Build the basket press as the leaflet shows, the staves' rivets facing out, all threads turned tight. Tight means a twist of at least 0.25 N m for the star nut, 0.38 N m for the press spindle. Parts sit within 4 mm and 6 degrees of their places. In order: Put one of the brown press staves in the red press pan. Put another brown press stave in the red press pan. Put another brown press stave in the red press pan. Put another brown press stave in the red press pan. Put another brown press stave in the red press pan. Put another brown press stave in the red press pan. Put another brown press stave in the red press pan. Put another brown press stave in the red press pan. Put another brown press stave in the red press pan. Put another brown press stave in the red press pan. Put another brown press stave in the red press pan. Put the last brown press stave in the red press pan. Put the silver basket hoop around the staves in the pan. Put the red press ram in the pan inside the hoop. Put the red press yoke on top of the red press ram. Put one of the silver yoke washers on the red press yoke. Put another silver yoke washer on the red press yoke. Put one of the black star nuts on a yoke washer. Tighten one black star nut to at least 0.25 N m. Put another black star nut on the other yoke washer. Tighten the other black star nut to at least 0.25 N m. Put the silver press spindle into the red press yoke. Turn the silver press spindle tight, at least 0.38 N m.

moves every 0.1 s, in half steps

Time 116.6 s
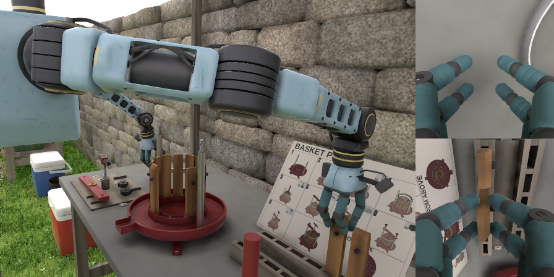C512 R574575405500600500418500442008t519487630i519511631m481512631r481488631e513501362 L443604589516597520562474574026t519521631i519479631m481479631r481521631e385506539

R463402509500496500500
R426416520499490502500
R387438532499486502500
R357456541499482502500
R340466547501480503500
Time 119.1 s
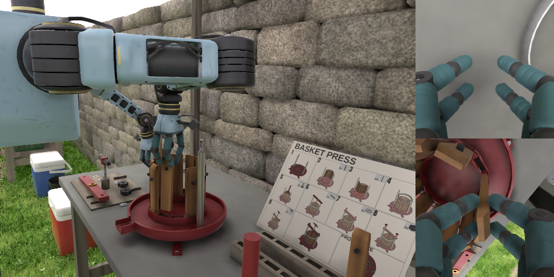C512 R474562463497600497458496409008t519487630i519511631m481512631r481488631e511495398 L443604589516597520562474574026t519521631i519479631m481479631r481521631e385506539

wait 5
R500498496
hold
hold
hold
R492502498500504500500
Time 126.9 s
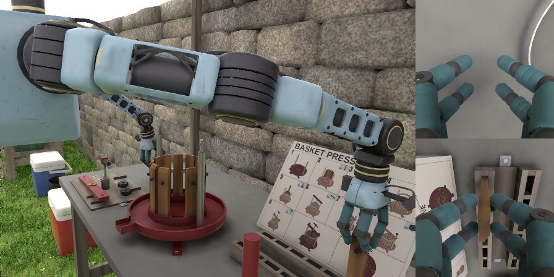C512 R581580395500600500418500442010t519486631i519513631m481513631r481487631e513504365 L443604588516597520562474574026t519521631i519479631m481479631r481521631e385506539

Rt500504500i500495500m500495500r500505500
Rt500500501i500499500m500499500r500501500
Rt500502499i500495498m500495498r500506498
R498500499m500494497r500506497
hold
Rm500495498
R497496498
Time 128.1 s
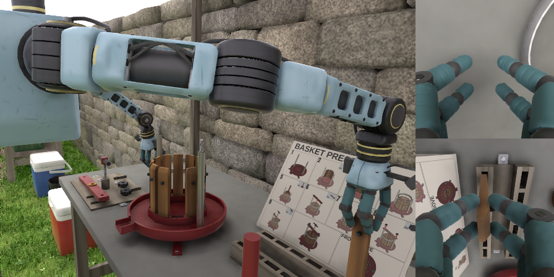C512 R581568395500600500419501442008t519487631i519511631m481512631r481488631e513500361 L443604588516597520562474574026t519521631i519479631m481479631r481521631e385506539

R425414535499480502500
R387434553499470502500
R361448566499464502500
R346456573499460502500e484478456
R339460576498458503500
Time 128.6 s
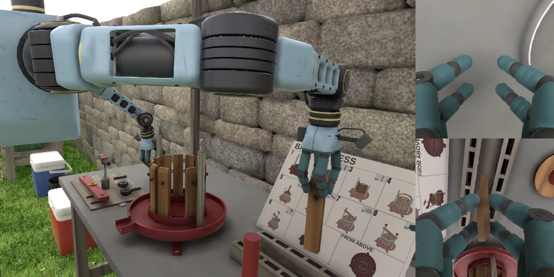C512 R558555407501600499433500425008t519487631i519511631m481512631r481488631e510493348 L443604588516597520562474574026t519521631i519479631m481479631r481521631e385506538

R337462580500458504500
R339466581500458504500
R341466582500458504500
R341466582498458503500e515482543
R340466584498456503500e518478557
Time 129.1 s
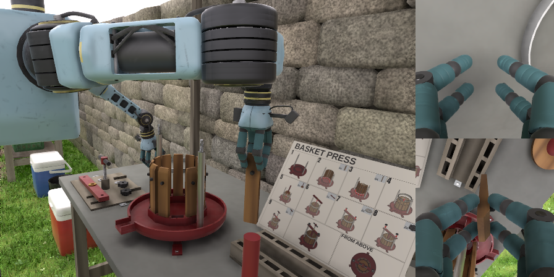C512 R526548425501600499458499409008t519487631i519511631m481512631r481488631e510490349 L443604588516597520562474574026t519521631i519479631m481479631r481521631e385506538

R338468583498456503500e521478576
R337472580498456503500e520478585
R336480574498458503500
R341494573498458503500
R355514574498458503500
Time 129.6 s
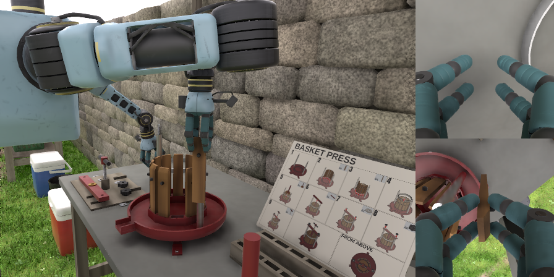C512 R494544441501600496486497401008t519487631i519511631m481512631r481488631e514486367 L443604589516597520562474574026t519521631i519479631m481479631r481521631e385506539

R390552585500462504500
R428586590501466503500
R459592580501472503500
R477578561502480501500
R486552536502488501500
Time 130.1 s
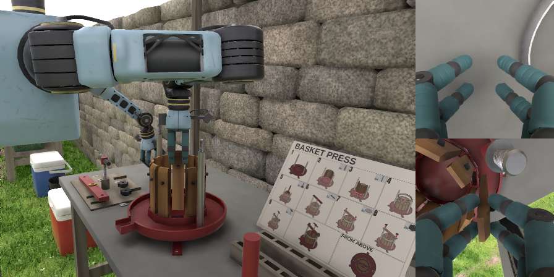C512 R482559457501600495507495400008t519487631i519511631m481512631r481488631e513491389 L443604589516597520562474574026t519521631i519479631m481479631r481521631e385506539

R493532517
hold
hold
hold
hold
R499500497502500501500
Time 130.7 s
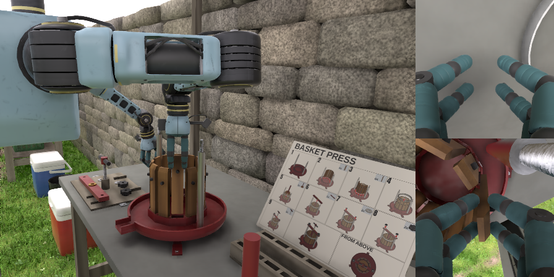C512 R482562459500600496509496400008t519487631i519511631m481512631r481488631e513494392 L443604589516597520562474574026t519521631i519479631m481479631r481521631e385506539

hold
hold
R499502511500504500500
R499506522500506500500
R499514522500506500500e491502527
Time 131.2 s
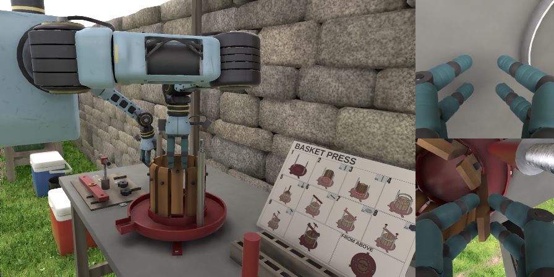C512 R482562460500600496507496400008t519487631i519511631m481512631r481488631e512494393 L443604589516597520562474574026t519521631i519479631m481479631r481521631e385506539

R499520513
R500526504
R499528497
R499522497
hold
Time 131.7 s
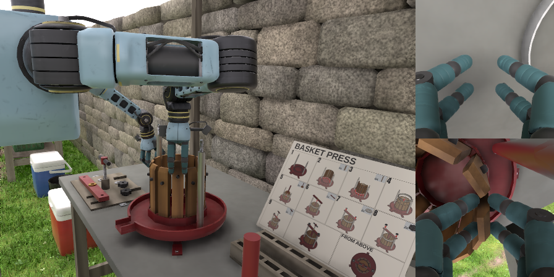C512 R482567462500600496506496400008t519487631i519511631m481512631r481488631e511496396 L443604589516597520562474574026t519521631i519479631m481479631r481521631e385506539

R499504497
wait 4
R502498497
hold
hold
hold
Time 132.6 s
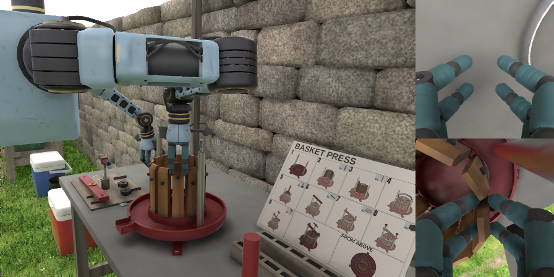C512 R482568462500600496506496400008t519487631i519511631m481512631r481488631e512496395 L443604589516597520562474574026t519521631i519479631m481479631r481521631e385506539

R500512496
R499522495
R499526495
R499520497i500497499m500497499r500503499
R499512497t500501500i500499500m500499500r500501500
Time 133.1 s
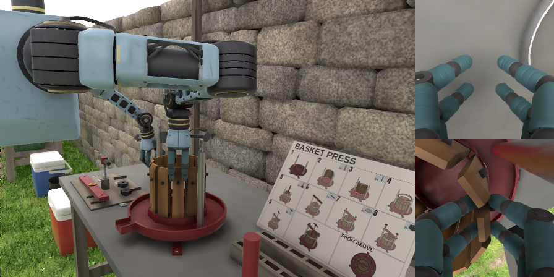C512 R482572462500600496506496400008t519487631i519511631m481512631r481488631e511498396 L443604589516597520562474574026t519521631i519479631m481479631r481521631e385506539

Rt500499500i500501500m500501500r500499500
Rt500497500i500503500m500503500r500497500
Rt500495500i500505500m500504500r500496500
Ri500504500
Rt500498500i500504500m500503500r500497500
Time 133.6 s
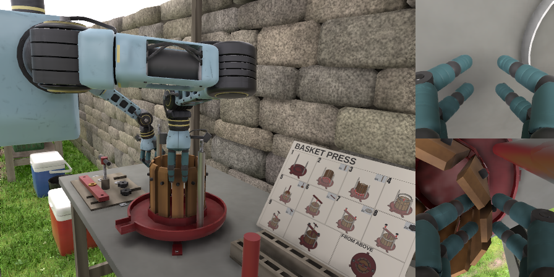C512 R482572462500600496506496400017t519482631i519516631m481516631r481484631e511498396 L443604589516597520562474574026t519521631i519479631m481479631r481521631e385506539

hold
R499496497
R500488500
R499474502
R499442502
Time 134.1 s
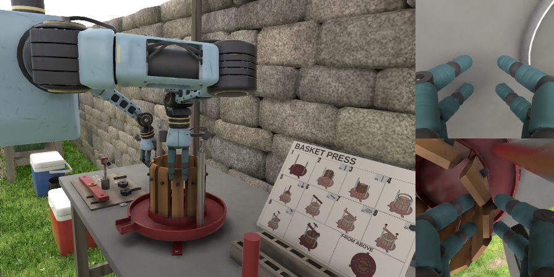C512 R482570462500600496506496400019t519482631i519518631m481518631r481482631e511497396 L443604589516597520562474574026t519521631i519479631m481479631r481521631e385506539

R500410496501498498500t500494500i500506500m500506500r500494500
R511386472502492497500t500487500i500513500m500513500r500487500
R524376445501482494500
R538374418502474492500
R547376398503466490500t500498500
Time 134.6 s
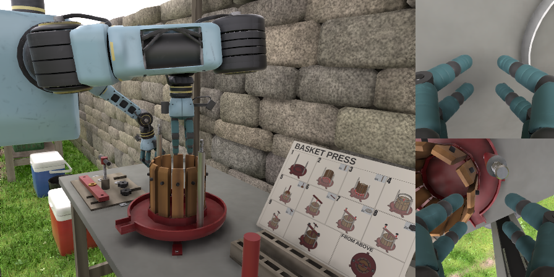C512 R486547454504600499515498401044t519469631i519530631m481530631r481470632e513487387 L443604589516597520562474574026t519521631i519479631m481479631r481521631e385506538

R556390385502462488500
R563406377503460486500
R574432370503458486500
R582452365505456487500
R592472359508456486500
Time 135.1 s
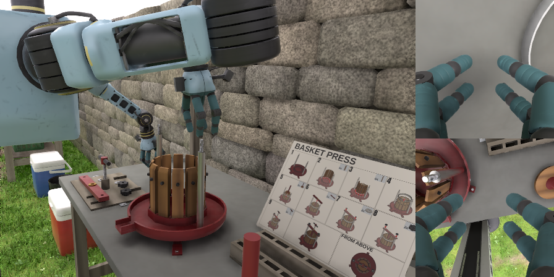C512 R500531429513599506543500410045t519469631i519531631m481530631r481469632e511483355 L443604589516597520562474574026t519521631i519479631m481479631r481521631e385506538

R597486355508456486500
R596498352508454486500
R590508351508454486500
R577524348508454486500e359552364
R561540348508456486500e346554387
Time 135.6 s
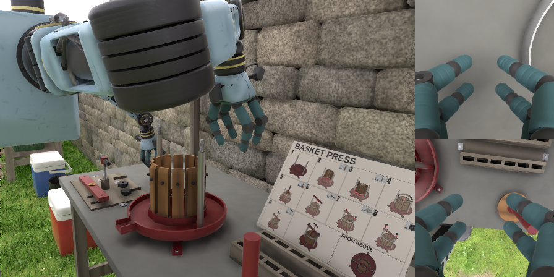C512 R518532400517597518569501428045t519469631i519531631m481530631r481469632e489493321 L443604588516597520562474574026t519521631i519479631m481479631r481521631e385506538

R538560349510458487500e334556408
R518578351510458490500e330554431
R500592355510460490500
R489594365511462493500
R485580388508468493500
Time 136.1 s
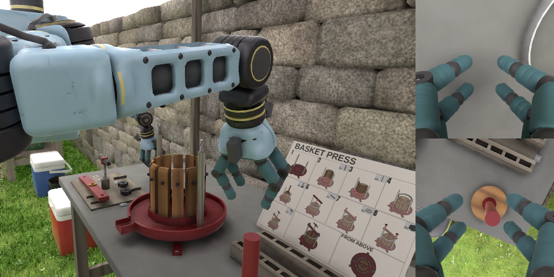C512 R521548371517594531587501451045t519469631i519531631m481530631r481469632e455503307 L443603588516597520562474574026t519521631i519479631m481479631r481521631e385506538

R486560419506476494500
R490536453
hold
hold
R499500497
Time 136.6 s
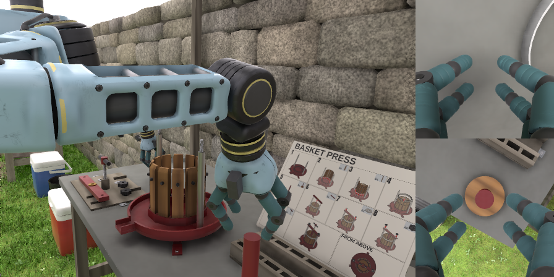C512 R520554364516593534591500458045t519469631i519531631m481530631r481469632e444505307 L443604588516597520562474574026t519521631i519479631m481479631r481521631e385506538

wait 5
R497498501
hold
hold
R498500499
hold
hold
B504502500
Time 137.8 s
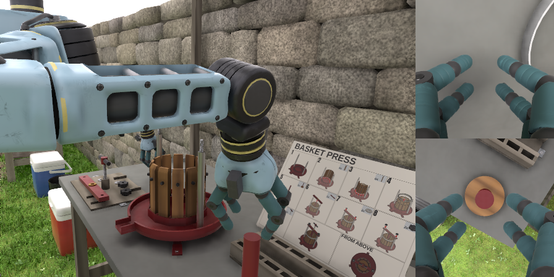C512 R520554364516593534591500458045t519469631i519531631m481530631r481469632e444505307 L443604588516597520562474574026t519521631i519479631m481479631r481521631e385506538

B514509500
B527516500
B536521500
B537522500
B529517500
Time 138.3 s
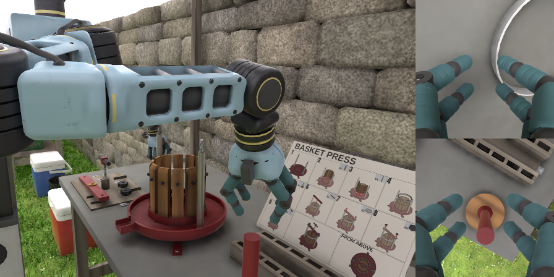C512 R526554379516593534591500458045t519469631i519531631m481530631r481469632e451504321 L450604604516597520562475574026t519521631i519479631m481479631r481521631e392506553

B514508500
hold
hold
hold
hold
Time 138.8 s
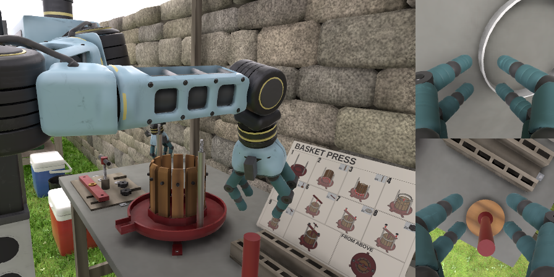C512 R527554381516592534591500458045t519469631i519531631m481530631r481469632e452505325 L451602606517596520562474574026t519521631i519479631m481479631r481521631e393506557

hold
hold
hold
hold
hold
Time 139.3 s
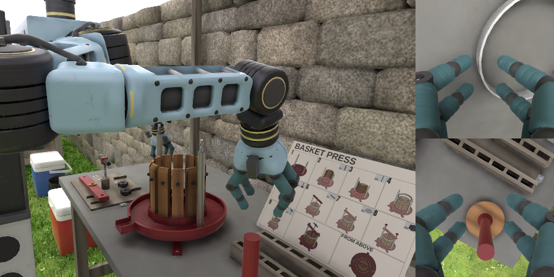C512 R528554382516593534591500458045t519469631i519531631m481530631r481469632e453505325 L451603607516597520562474574026t519521631i519479631m481479631r481521631e394506557

hold
hold
hold
hold
L498504499
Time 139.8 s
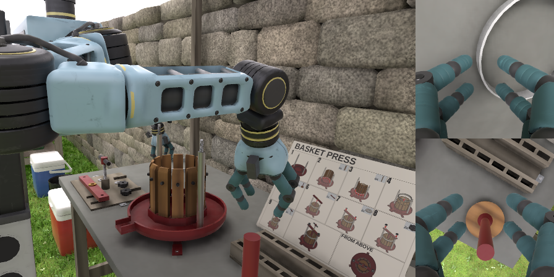C512 R528554382516593534591500458045t519469631i519531631m481530631r481469632e453505325 L451604607516597520562474574026t519521631i519479631m481479631r481521631e394506557

L498514499
L501528498
L501540498
L503544499
L502544501501500498500
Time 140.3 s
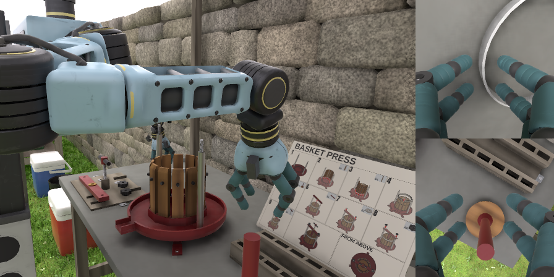C512 R528554382516593534591500458045t519469631i519531631m481530631r481469632e453505325 L452609607516597520562475574026t519521631i519479631m481479631r481521631e397510556

L502534504
L502524504
L501514503
L500506500
hold
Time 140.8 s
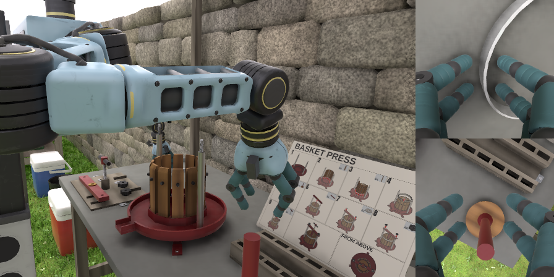C512 R528554382516593534591500458045t519469631i519531631m481530631r481469632e453505325 L452615608517597520562474574026t519521631i519479631m481479631r481521631e400515554

Lt500496500i500506500m500505500r500495500
hold
Lt500496500i500505500m500505500r500495500
Lt500496500i500506500m500506500r500495500
Lt500496500i500505500m500505500r500495500
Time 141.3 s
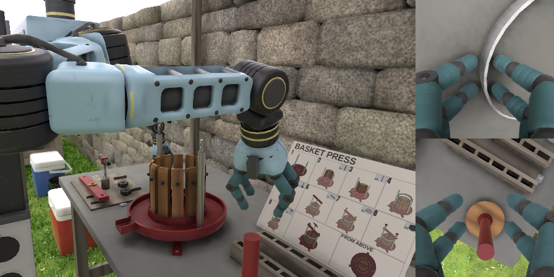C512 R528554382516593534591500458045t519469631i519531631m481530631r481469632e453505325 L452615608517596520562474574015t519516631i519485631m481485631r481516631e400515554

Lt500496500i500506500m500505500r500495500
Lt500496500i500506500m500506500r500495500
Lt500496500i500506500m500505500r500495500
Lt500496500i500506500m500506500r500495500
Lt500496501i500501500m500505500r500494500
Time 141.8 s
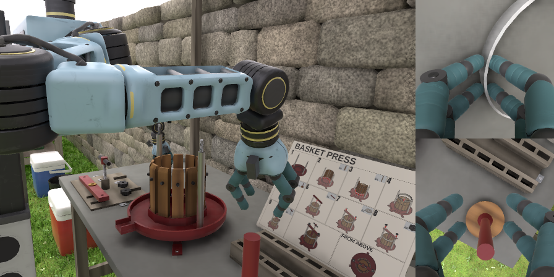C512 R528554382516593534591500458045t519469631i519531631m481530631r481469632e453505325 L452615608517596520562474574001t519510631i519492632m481492631r481509632e400515554

Lt500495500m500501499r500499499
Lt500494497i500512495m500510495r500489495
Lt500484490i500529482m500527483r500473483
Lt500476483i500540468m500539469r500461470
L498496499t500473481i500541464m500540466r500459465
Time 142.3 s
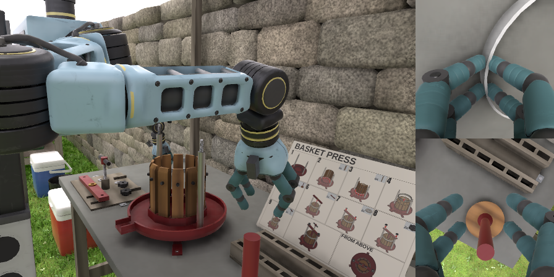C512 R528554382516593534591500458045t519469631i519531631m481530631r481469632e453505325 L452615608517597520562474574000t518507630i519495631m481495630r481507631e400515554

L498484499t500474482i500540466m500538468
L500468500
L500444500
L500428500
L498428499
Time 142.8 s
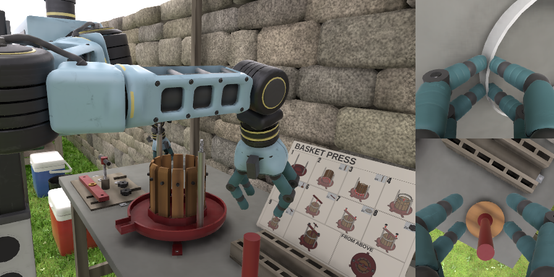C512 R528554382516593534591500458045t519469631i519531631m481530631r481469632e453505325 L452608608516597520562474574000t518508630i519496630m481496630r481507631e397510556

L498442499
L499464497t500473481i500538467
hold
hold
hold
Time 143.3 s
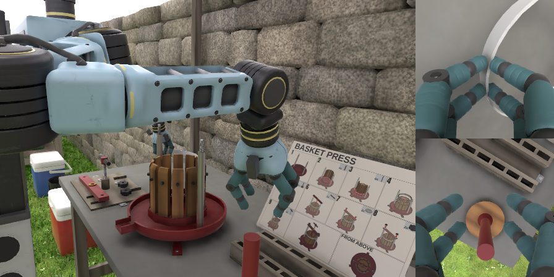C512 R528554382516593534591500458045t519469631i519531631m481530631r481469632e453505325 L452601608516597520562474574000t518508630i519496630m481496630r481507631e393505557

L498496499
hold
Li500538469m500537469
hold
L499498502
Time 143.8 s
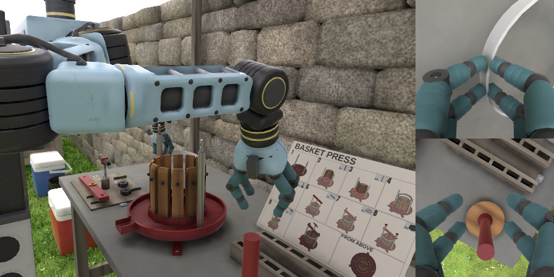C512 R528554382516593534591500458045t519469631i519531631m481530631r481469632e453505325 L452601608516597520562474574000t518508630i519496630m481496630r481507631e393505557

hold
hold
hold
B499499500
B491495500
B479487500
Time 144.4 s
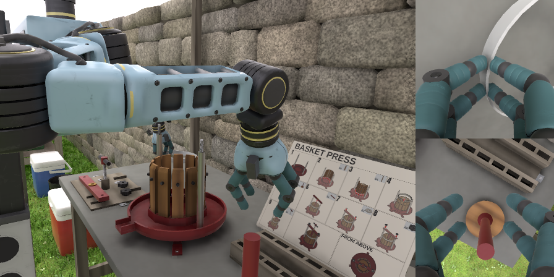C512 R528554382516593533591500458045t519469631i519531631m481530631r481469632e452505324 L452602607516597519562475574000t518508630i519496630m481496630r481507631e393505556

L495492493504500498500 B467481500
B463478500
B467480500
B479487500
hold
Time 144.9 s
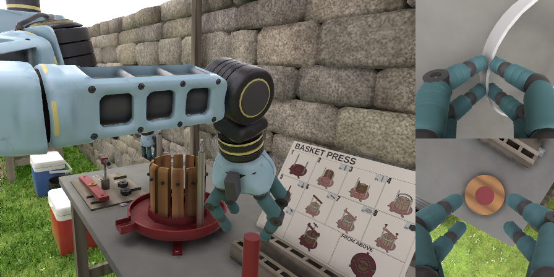C512 R519554361516592535591500458045t519469631i519531631m481530631r481469632e444504306 L443599587517596521562473574000t518508630i519496630m481496630r481507631e385505538

hold
hold
L499498502
hold
Lt501472481i500537470r500459464
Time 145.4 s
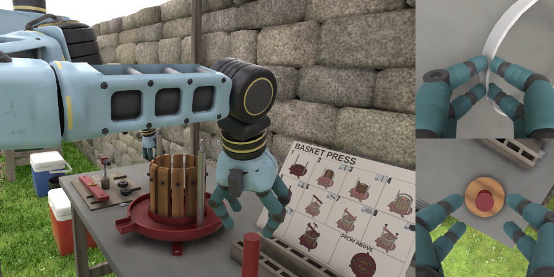C512 R520554364516593534591500458045t519469631i519531631m481530631r481469632e444505307 L444601590517597520562474574000t518508630i519496630m481496630r481507631e385505539

hold
hold
hold
hold
hold
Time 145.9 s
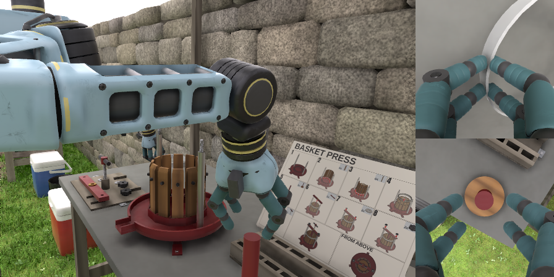C512 R520554364516593534591500458045t519469631i519531631m481530631r481469632e444505306 L444601589517597520562474574000t519508630i519496630m481496630r481507631e385505539

L511484476
L528474454501502498500
L553454420501506498500
L570438390500508500500
L579426370500508500500
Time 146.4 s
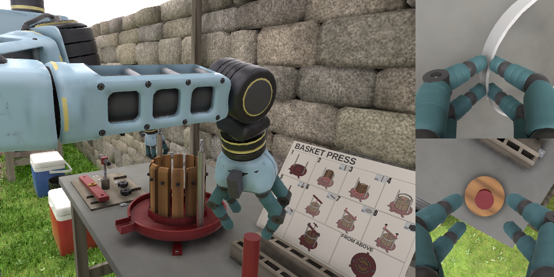C512 R520554364516593534591500458045t519469631i519531631m481530631r481469632e444505306 L451595579517597520564474573000t519508630i519496630m481496630r481507631e384500539

L582422360500508500500
L581418357498508499500e530456496
L581418357498508499500e540456495
L579416356498510499500e551460492
L578418355498510499500e555462488
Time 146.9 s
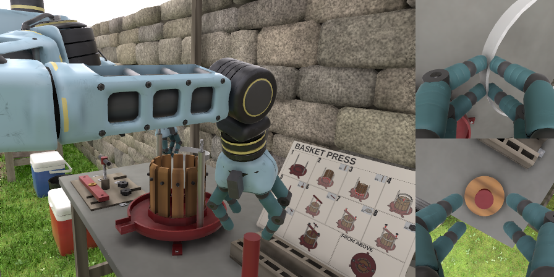C512 R520554364516593534591500458045t519469631i519531631m481530631r481469632e444504306 L467580550518597518567475569000t519508630i519496630m481496630r481507631e389491539

L576416355498510499500e567464483
L576414355500508500500m500537470r500459463e576462476
L574414354500508500500e582458469
L570418353498508499500e584460462
L563428349499510497500
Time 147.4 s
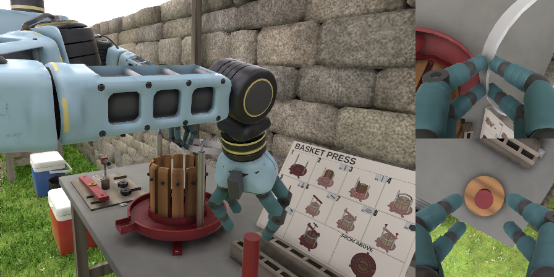C512 R520554364516593534591500458045t519469631i519531631m481530631r481469632e444505306 L483563521518597516572476565000t519508630i519496630m481496630r481507631e404483534

L550438347499510497500
L521456346498510499500
L491468350498508499500
L451478359498508499500
L416484372498508499500i500537471r500458462e512474484
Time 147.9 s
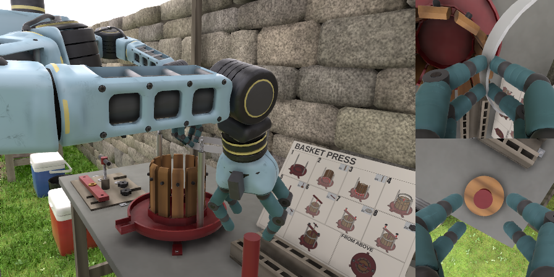C512 R520554363516593534591500458045t519469631i519531631m481530631r481469632e444505306 L487554490519597514576476561000t519508630i519496630m481496630r481507631e417478526

L383486385498510499500e494470494
L368488400498510499500e487472499
L382490421e488478500
L408492443e494486499
L445496467499502502500e498494499
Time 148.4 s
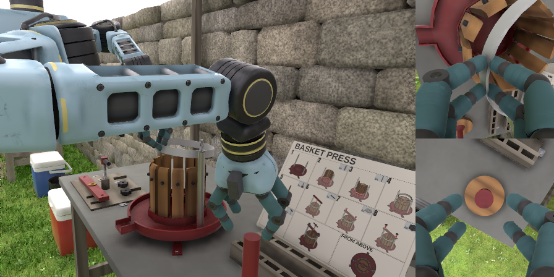C512 R520554363516593534591500458045t519469631i519531631m481530631r481469632e445504306 L464552470520597512579476557000t519508630i519496630m481496630r481507631e415473525

L472498484e500498500
Le500500500
hold
hold
hold
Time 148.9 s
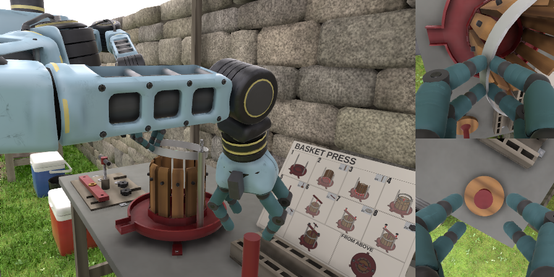C512 R520554363516593534591500458045t519469631i519531631m481530631r481469632e445504306 L461552468519598512579478557000t519508630i519496630m481496630r481507631e415473525

hold
L497506501502502497500
L496516502
L495526501
L495532501502500497500t500472480i500536472m500536471
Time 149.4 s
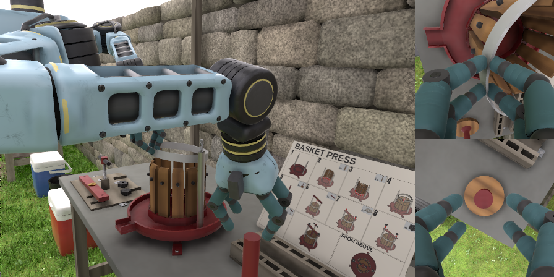C512 R520554363516593534591500458045t519469631i519531631m481530631r481469632e445504306 L461555468520597512580477556000t519508630i519496630m481496630r481507631e416474525

L496534500
L496536500
L497534501e512512495
L497532501e512512495
L497526501e509508496
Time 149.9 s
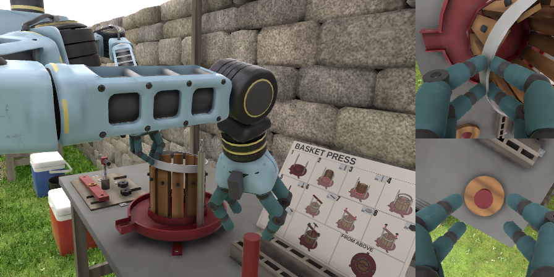C512 R520554363516593534591500458045t519469631i519531631m481530631r481469632e445505306 L461563468520597512579477556000t518508630i519496630m481496630r481507631e418477524

L497518501
L497510501
hold
hold
hold
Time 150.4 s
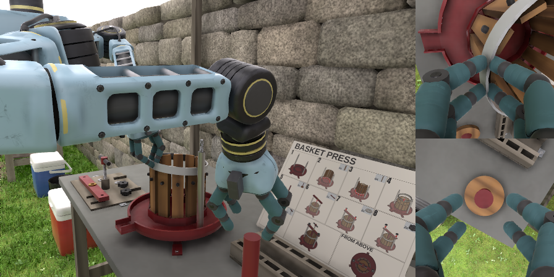C512 R520554363516593534591500458045t519469631i519531631m481530631r481469632e445505306 L461564468521597512579476556000t518508630i519496630m481496630r481507631e419478524

R497506501 L497504501500500500500t500478486i500529481m500529480r500465473
R497514501 Lt500492496i500511495m500511495r500486493
R497530501 Lt500501500i500499500m500499500r500501500
R497542501 Lt500503500i500497500m500497500r500503500
R496548500 Lt500503500i500495500m500496500r500504500
